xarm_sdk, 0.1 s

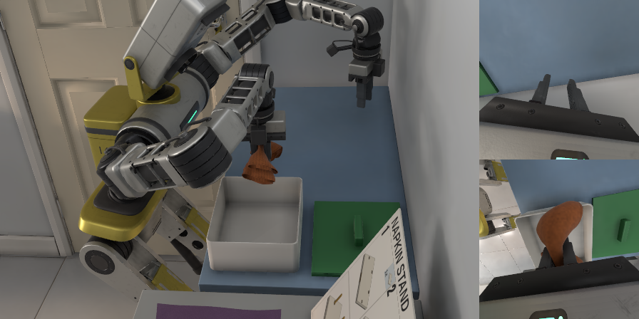R 295 -61 157, 0 0 -100, 98 21 0, 13. L 476 285 143, 0 0 -100, 24 97 0, 34. Base. Camera 623 -1135 936, -28 78 -56, 96 28 -8
right.set_servo_cartesian([294.8, -60.6, 156.8, 180.0, 0.0, 102.3])
right.set_gripper_position(103)
left.set_servo_cartesian([475.9, 285.1, 142.6, 180.0, 0.1, 165.9])
left.set_gripper_position(263)
base.move(0.0, 0.0, 0.0)

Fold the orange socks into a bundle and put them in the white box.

right.set_servo_cartesian([294.9, -60.7, 157.0, 180.0, 0.0, 102.0])
right.set_gripper_position(54)
left.set_servo_cartesian([475.8, 285.2, 142.6, 180.0, 0.1, 165.9])
base.move(0.0, 0.0, -0.3)
